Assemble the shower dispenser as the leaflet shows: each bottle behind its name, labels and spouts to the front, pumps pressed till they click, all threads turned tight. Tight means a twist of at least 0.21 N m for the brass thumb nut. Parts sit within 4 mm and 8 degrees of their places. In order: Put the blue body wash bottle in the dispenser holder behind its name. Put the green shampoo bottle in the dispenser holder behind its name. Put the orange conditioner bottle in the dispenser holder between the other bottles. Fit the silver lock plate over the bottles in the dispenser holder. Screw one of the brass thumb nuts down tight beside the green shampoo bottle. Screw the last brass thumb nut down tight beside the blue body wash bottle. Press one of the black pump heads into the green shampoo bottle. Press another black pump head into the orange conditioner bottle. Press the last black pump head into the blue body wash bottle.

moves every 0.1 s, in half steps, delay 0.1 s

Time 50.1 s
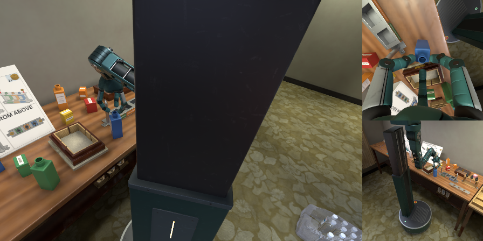C538 R442618419500600500501500400035t500474653i522513653m478513653e502573378

R500518500
R498536499502498501500t500503500i497498500m503498500
R498542499t500506500i495497500m505497500
R498534499
R500520500t500506500i495497500m505497500
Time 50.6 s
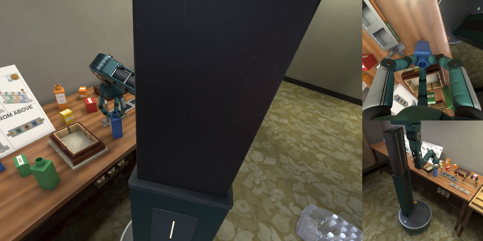C538 R442625418500600500502500400026t500478653i519511653m481511653e503573377

Rt500505500i495497500m505497500
Rt500505500
Rt500501500i499500500m501499500
Rt500504497i495497497m505497497
Rt500507496i491495495m509495495
Rt500510496i489493494m511493494
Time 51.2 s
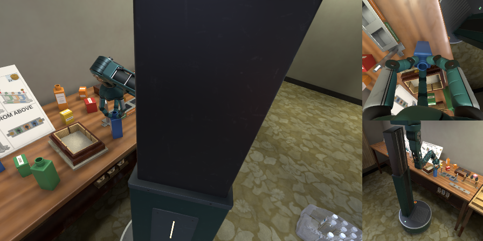C538 R442626418500600500502500400019t500482652i515509652m485509652e504573377

hold
R500500500t500508497
R501486498
R500468500500504500500
R498442512499518497500
R498424527497534495500
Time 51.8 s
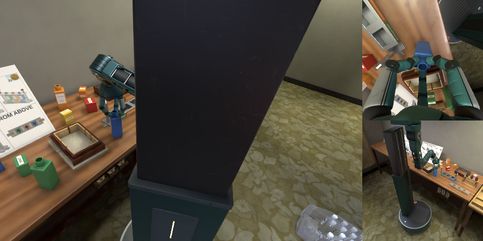C538 R442623418500600501501501400018t500483652i515509652m485509652e503573377

R494420553497552495500
R492426579498566493500
R490446606500572492500
R488468618502574494500
R488490620505576497500
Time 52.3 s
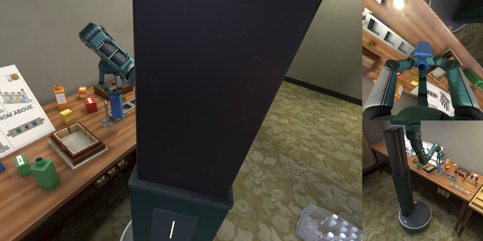C538 R440605434504600498455500411018t500483652i515509652m485509652e485566389

R488502613506576502500
R489508601507576504500
R491510587508576509500
R497508570509576511500
R500506559510574514500
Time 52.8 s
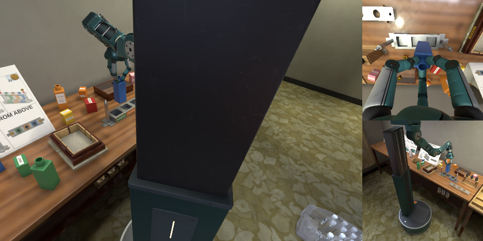C538 R437605462501600500409501460017t500483652i515509652m485509652e470548412

R502504547508574513500
R505502539508574515500
R507502532505576516500
R510502528503576516500
R511500524502574515500
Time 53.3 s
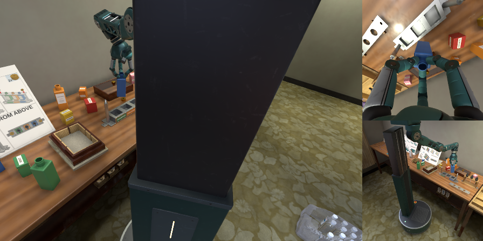C538 R437606474492599510404489525017t500483652i515509652m485509652e469534425

R512500521500574513500
R514500515496574511500
R515498513495576511500
R517500507491576508500
R518500503490574505500
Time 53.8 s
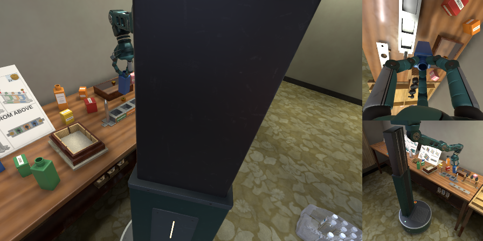C538 R441606480489598515448481584017t500483652i515509652m485509652e475530434

R520498504488574505500
R523498501487574502500
R523498499485574502500
R521500498484574499500
R523504499484574497500
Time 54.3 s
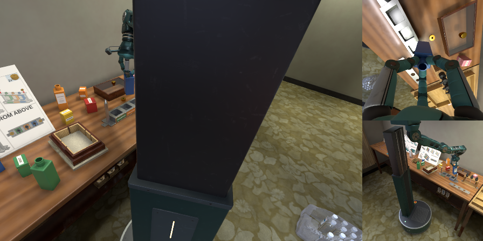C538 R446606480496600508512492599017t500483652i515509652m485509652e483533436

R522506496487574496500
R520514498490576497500
R519518500492576498500
R515522500496570501500
R510524501499562502500
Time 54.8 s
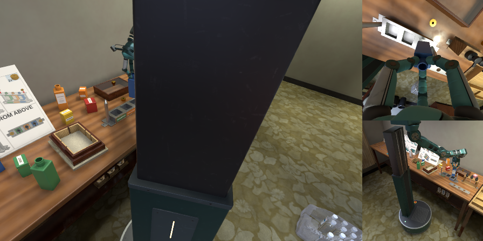C538 R451609480501600499572500570017t500483652i515509652m485509652e491544432

R506526502500544500500
R502522501500524500500
R502514501
hold
hold
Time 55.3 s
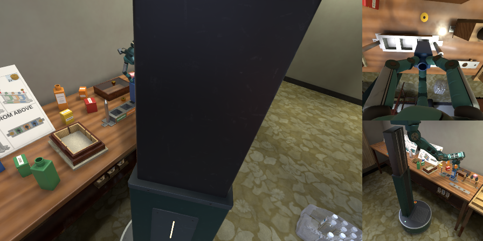C538 R452614480500600498588501548017t500483652i515509652m485509652e493548429

hold
R498502499502494501500
R496506499502488501500
R496514499
R497524501
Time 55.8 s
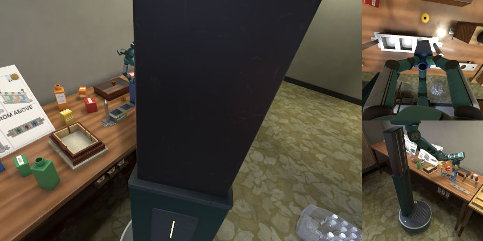C538 R452616480500600500585500552017t500483652i515509652m485509652e493547429

R500536500t500509496i490494495
R500540500
R500534500
R500522500
R500510500
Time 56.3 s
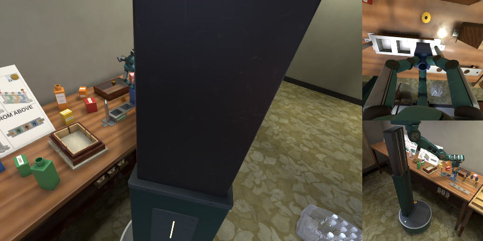C538 R452624480500600499585501552017t500483652i515509652m485509652e491543433

R500504500
hold
hold
R500502500498500499500t500506497i492496496m508496496
R500500500t500502499i497498499m503499499
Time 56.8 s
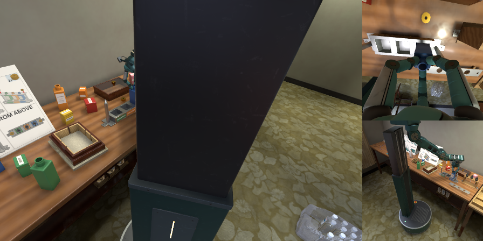C538 R452624480500600499585501553017t500483652i515509652m485509652e491543433

Rt500499500i501500500m499500500
Rt500499500i501501500m499501500
R501500498t500498500i502501500m498501500
Rt500498500i502501500m498501500
Rt500494500i505503500m495503500
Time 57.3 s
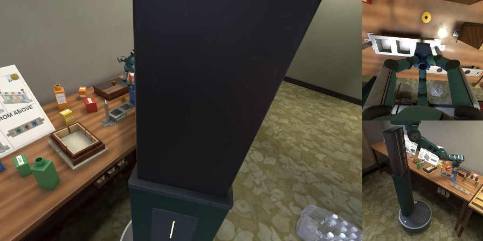C538 R452624480500600499585501553023t500480652i517510652m483510652e491543433

Rt500494500i507504500m495503500
Rt500495500i505503500
hold
R500490500i502501501
R500480500
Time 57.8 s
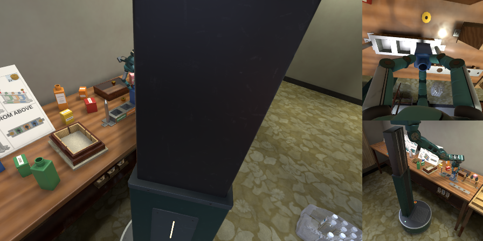C538 R452624480500600499585501553035t500474652i522513652m478513652e491543433

R498470493502498501500i500500501
R493464483
R480466452503492499500i499500500
R462472419503484499500
R452482393500478500500
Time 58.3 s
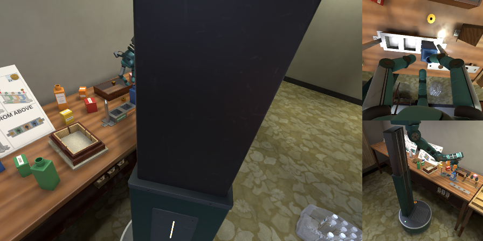C538 R449616473500600501583500556035t500474652i523513653m478513652e492551426

R445488380498474499500
R445496374498474499500
R447500374498474499500
R449500375498474499500
R449500375498474499500
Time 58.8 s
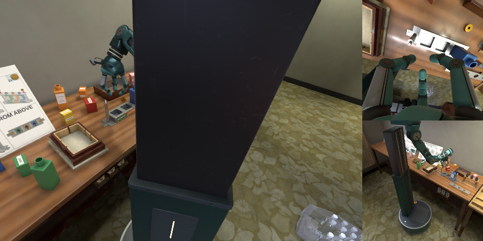C538 R435614442500600501568499573035t500474652i523513653m478513652e490562406

R451502376498474499500
R451502376497474501500
R452502374497474501500
R451502376499474502500
R453504374499474502500
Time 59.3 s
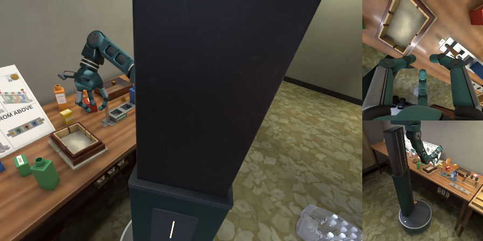C538 R421614406500600500547499588035t500474652i523513653m478513652e486567389

R454504372497474501500
R454504372497476501500
R453502374497476501500
R456502373499478502500
R457502376499480504500
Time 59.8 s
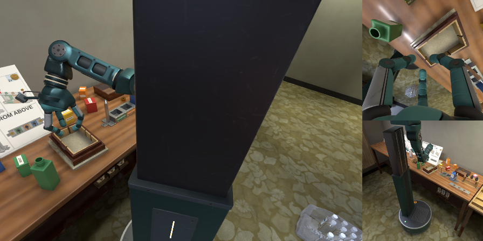C538 R410615376500600500528500596035t500474652i523513653m478513652e480566381

R462504386499482502500
R468506402497486501500
R479512435498492499500
R489518467
R495514490500500500500
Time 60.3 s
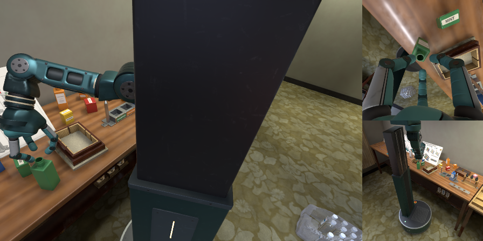C538 R402618351500600500516500599035t500474652i523513653m478513652e471561370

hold
R500500500
hold
hold
R502500501500490500500
R502502501500480500500
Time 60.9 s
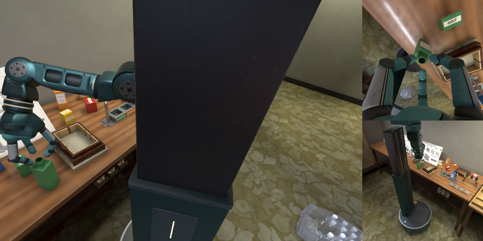C538 R402619350500600500516500599035t500474652i523513653m478513652e471561370

R502512501500476500500
R503526499500478500500t500502500i498499499m501499500
R504532499500486500500t500505500i495497499m504498500
R502528501i495497500
R500516500t500505500m504498500
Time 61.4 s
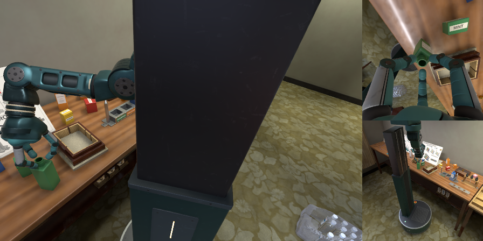C538 R403623350500600500499500600032t500476652i521512652m479512652e468559370

Rt500505500i496498500m504498500
Rt500505500i495497500m504498500
Rt500505500m504498500
Rt500500499i499500500m502499500
Rt500503498i496497497m504498498
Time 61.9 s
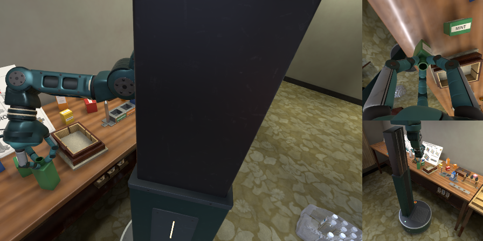C538 R403625350500600500499500600020t500483653i516509653m484509653e468559370

Rt500507497i491495495m508495496
Rt500509496i488493494m511494494
Ri489494494
R500486500
R499470502500498500500
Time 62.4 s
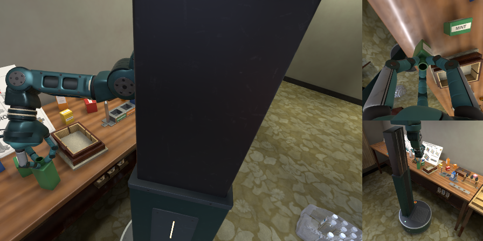C538 R403625350500600500499500600017t500484652i515509652m485509652e468559370

R495448509499486497500i490494495
R488430519496468492500
R472420544495458490500
R458424573496456492500
R454442599498462499500
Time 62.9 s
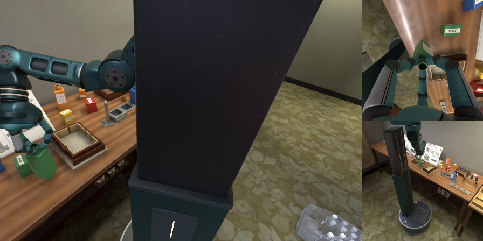C538 R400611355504600498480502598017t500484652i515509652m485509652e460553372

R459464617503466505500
R471488627507464513500
R478498629507458517500
R490506625511450518500
R496508618514446517500
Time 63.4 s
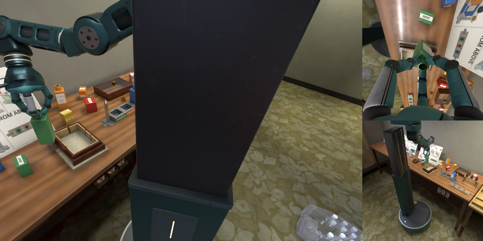C538 R390604385497600501448498585017t500484652i515509652m485509652e447535386

R505510613515440513500
R511508606515436511500
R519504600515432507500
R529502595515430500500
R536498591512430495500
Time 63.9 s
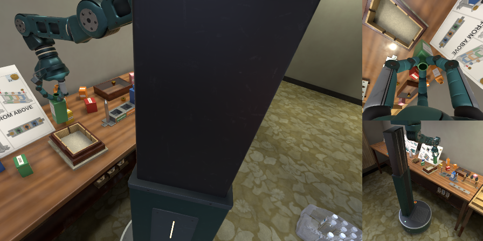C538 R392606414484598507413482545017t500484652i515509652m485509652e446529397

R544498587512432489500
R551494585509434484500
R558492583508436482500
R565490579506440481500
R573490573506442481500
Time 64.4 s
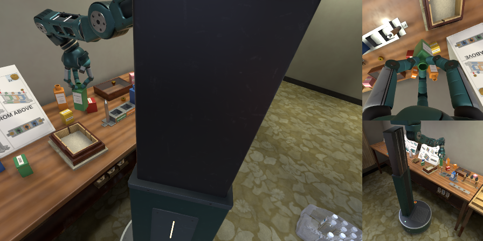C538 R405604440491599506402492480017t500484652i515509652m485509652e453535405

R580492565505444483500
R586496554503446484500
R586508533500440487500
R578522512494434492500
R560534496490434497500
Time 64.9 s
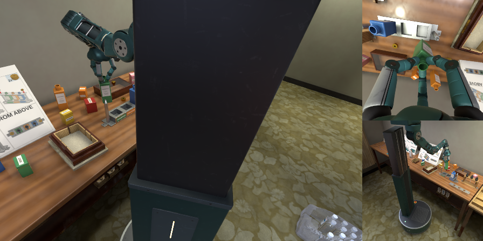C538 R425603453500600506421504439017t500484652i515509652m485509652e466550404

R539538489491438501500
R518538489493456502500
R506532494497476501500
R501520498499490502500
hold
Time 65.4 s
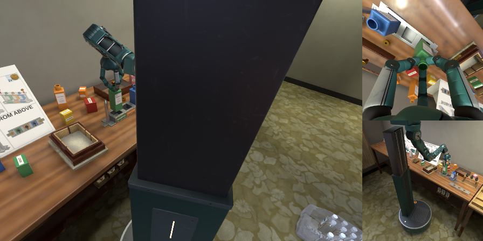C538 R434612452500600500455499410017t500484652i515509652m485509652e480561398

hold
hold
R498500499500496500500
R497504497500490500500
R497514497
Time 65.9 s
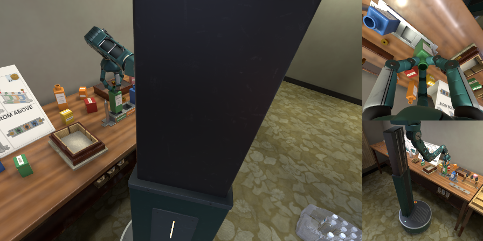C538 R434614451499600499459499409017t500484652i515509652m485509652e481562398

R499526497
R500536500
R500542500
R500536500
R500526500
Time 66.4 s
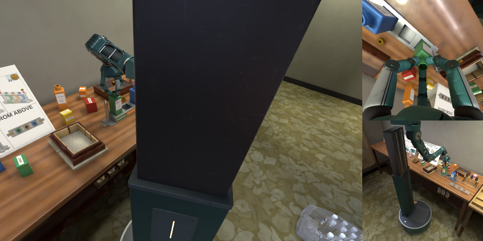C538 R434621451499600499461499408017t500484652i515509652m485509652e481562397

R500512500
hold
hold
hold
R500498500t500504499i495497498m505496498
R500496500t500500501i499500500m501500500
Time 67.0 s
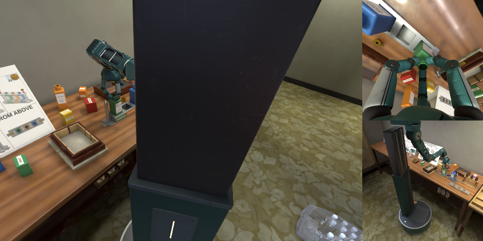C538 R433624451499600499461499408017t500484652i515509652m485509652e481562397

Rt500499500i501500500m499500500
Rt500499499i501501499m499501499
Rt500498499i502501499m498501499
Rt500497500i502501500m498501500
Rt500493500i506503500m494503500
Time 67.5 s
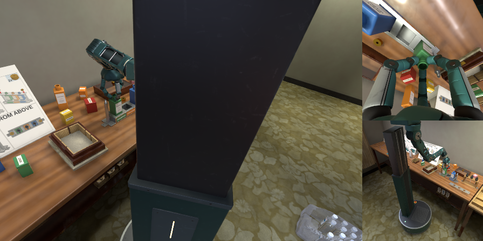C538 R433624451499600499461499408022t500481652i517510652m483510652e481562397

hold
R500488500t500495500m496502500
R502472501
R502454501
R500440500
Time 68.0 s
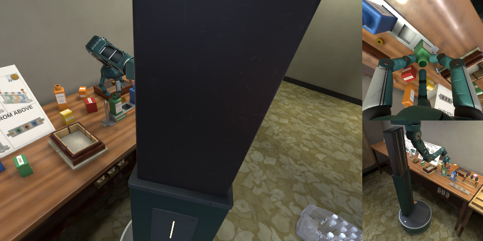C538 R434618451499600499461499408035t500474652i522513652m478513652e481562397

R500442500
R500456500
R500476500
hold
hold
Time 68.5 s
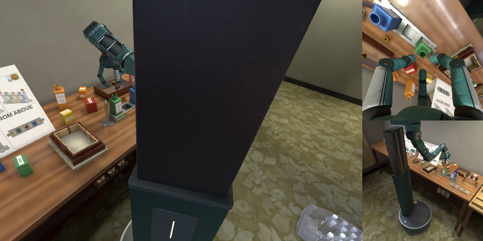C538 R434609451499600499461499408035t500474652i522513652m478513652e481562398

hold
B501500503
B507500514
B516500531
R499500502 B526501549
R498502506 B532502562
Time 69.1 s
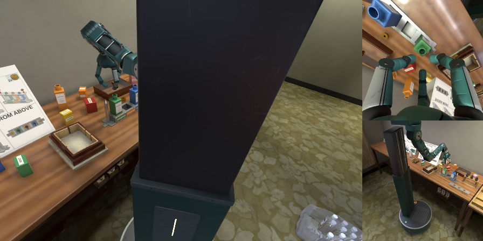C538 R430608450499600500464499407035t500474652i522513652m478513652e479562399

B535502569
B535502567
R499500497 B532502560
B525501548
B516501531
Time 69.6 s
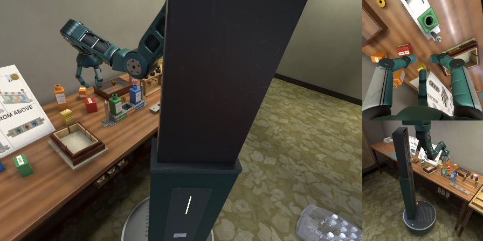C538 R409609446500600499488499401035t500474652i522513652m478513652e469562408

B507500514
R503498499 B504500511
R504498499 B508500521
R501500498 B515501539
B520501554
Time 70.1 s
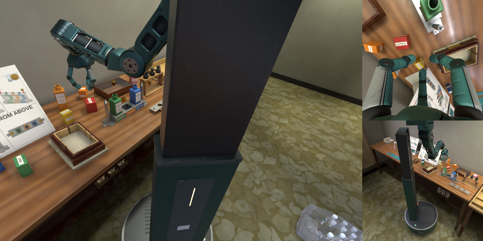C538 R405608442499600499495499400035t500474652i522513652m478513652e467562409

B524502565
R497502503 B527502571
B528502574
B527502570
B525502566
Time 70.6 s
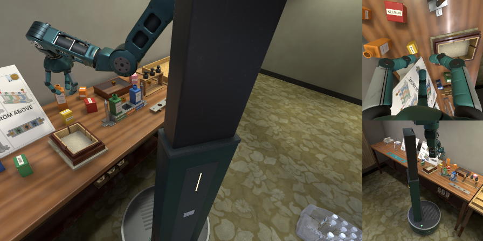C538 R387609426500600499521499402035t500474652i522513652m478513652e455562409

B521501555
B516501543
B510501527
R502498501 B505501513
hold
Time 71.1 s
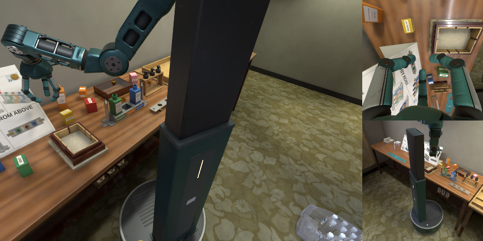C538 R379609413500600499536499407035t500474652i522513652m478513652e450562407

hold
R502498501
hold
hold
hold
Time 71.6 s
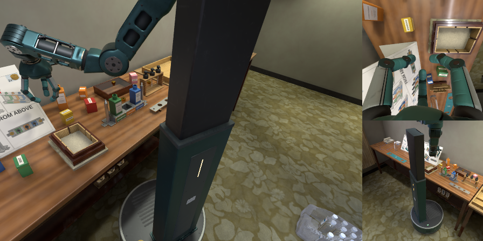C538 R379609413500600499536499407035t500474652i522513652m478513652e450562408

hold
hold
R499500516500494500500 B500500500
R495500536500486500500
R491502562500474500500
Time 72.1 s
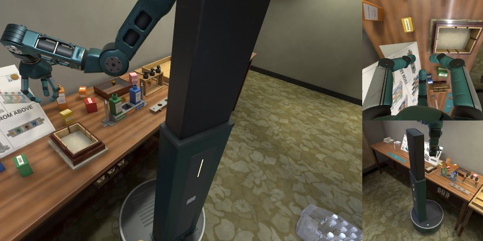C538 R379609415500600499539499408035t500474652i522513652m478513652e450562409

R486502586500466500500
R478506610502462501500
R468510622502462501500
R455518624501466503500
R446522617501472503500
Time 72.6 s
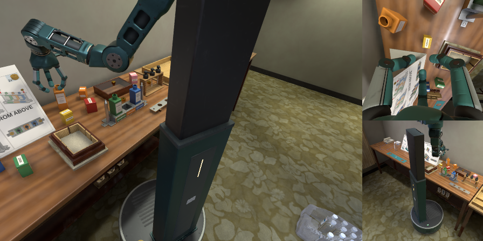C538 R374610438501600500563499422035t500474652i522513652m478513652e450562419

R447524601501476503500
R457524577501480503500
R474524544501488503500
R488524519500492500500
R497516503
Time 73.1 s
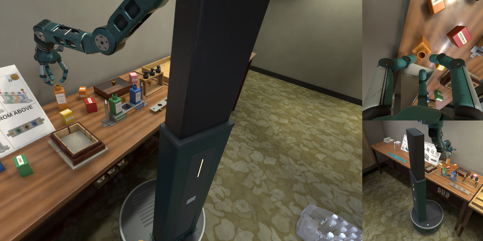C538 R362617461500600500577500436035t500474652i522513652m478513652e439552432

hold
hold
R500500500
R500502500
R504516501
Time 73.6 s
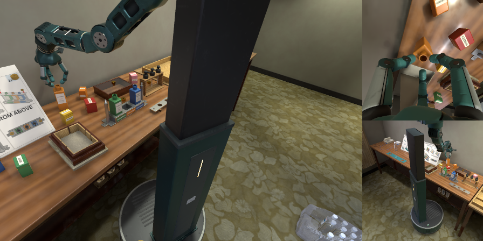C538 R362618461500600500578500437035t500474652i522513652m478513652e439552432

R505530504502502501500t500502500i499499500m502499500
R503536503t500504500i497498500m503498500
R500528500t500504500
R500516500t500504500i497498500m503498500
Rt500504500i497498500m503498500
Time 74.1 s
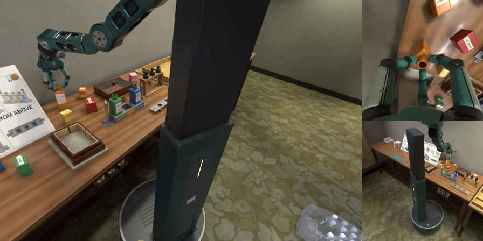C538 R363625462500600501577500437030t500477652i520512652m480512652e438551432

R500500500t500504500i497498500m503498500
Rt500504500i497498500m504498500
Rt500504500i496498500m504498500
Rt500505500m504498500
Rt500501500i499500500m501500500
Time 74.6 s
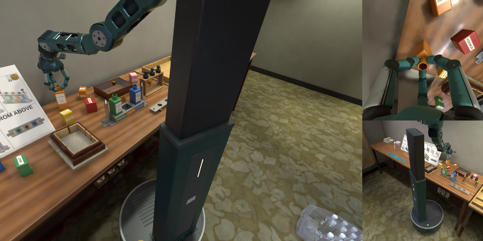C538 R363625462500600501577501437019t500483653i516509653m484509653e438551432

Rt500503498i495497498m504497498
R500500500t500507496i491495495m509495495
R500488500t500509496i489494494m511494494
R500472500499502502500
R499464502497520501500
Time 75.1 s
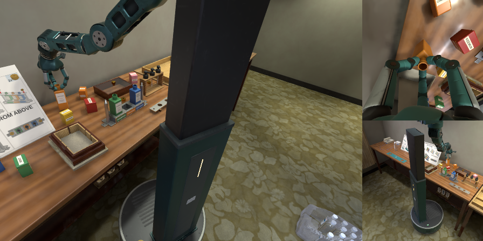C538 R363623462499600501577501436017t500484652i515509652m485508652e439552432

R501464503494540498500
R501464503494558498500
R505468504494570498500
R505470506494576498500
R506472508496578501500
